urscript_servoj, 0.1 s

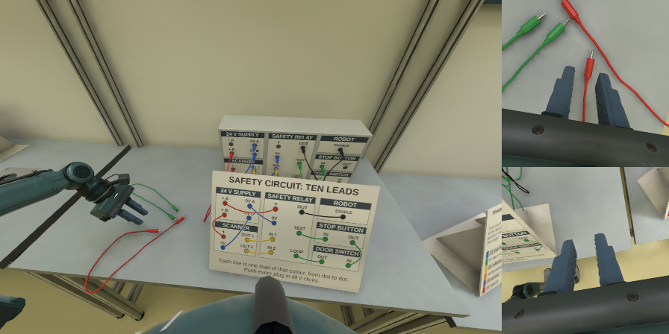R joints 96 102 -67 128 96 -91 27, 337 -417 361, 42 0 -91, 1 -100 1, 22. L joints 55 73 -76 82 114 -66 -90, 433 396 78, 4 -48 -87, -100 -6 -2, 25. Torso joints 498. Base. Head 5 40. Camera 114 7 586, 76 6 -64, 8 -100 0
servoj([1.6770, 1.7833, -1.1689, 2.2427, 1.6723, -1.5901, 0.4629]) # right
rq_move(203) # right
servoj([0.9687, 1.2727, -1.3218, 1.4250, 1.9867, -1.1490, -1.5695]) # left
rq_move(197) # left
set_torso([0.498])
set_base([0.000, 0.000, 0.0000])
set_head([0.0849, 0.6991])

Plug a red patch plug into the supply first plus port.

servoj([1.6768, 1.7822, -1.1689, 2.2422, 1.6720, -1.5904, 0.4634]) # right
servoj([0.9606, 1.2606, -1.3251, 1.4147, 1.9851, -1.1458, -1.5695]) # left
rq_move(204) # left
set_base([0.000, 0.000, -0.0001])
